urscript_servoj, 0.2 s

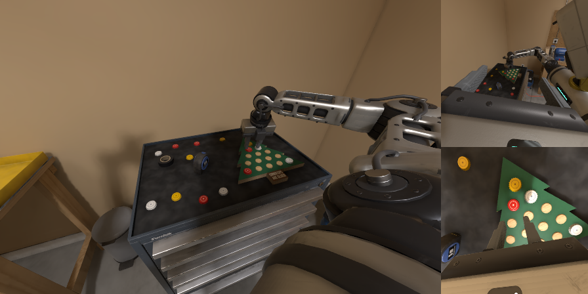R joints 55 92 -55 109 -101 81 53, 388 -488 71, 22 -16 -96, -58 -82 0, 37. L joints 82 38 -21 99 -50 79 -30, 352 99 470, -9 -98 -18, -96 13 -25, 110. Torso joints 470. Base. Head -42 34. Camera 105 -59 401, 61 -55 -56, -67 -74 0
servoj([0.9646, 1.6103, -0.9547, 1.9006, -1.7693, 1.4069, 0.9319]) # right
rq_move(170) # right
servoj([1.4302, 0.6676, -0.3712, 1.7311, -0.8717, 1.3756, -0.5177]) # left
rq_move(0) # left
set_torso([0.470])
set_base([0.000, 0.000, 0.0000])
set_head([-0.7360, 0.5994])

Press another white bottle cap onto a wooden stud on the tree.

servoj([0.9627, 1.5931, -0.9350, 2.0523, -1.7662, 1.4515, 0.9854]) # right
set_base([0.000, 0.000, -0.0002])
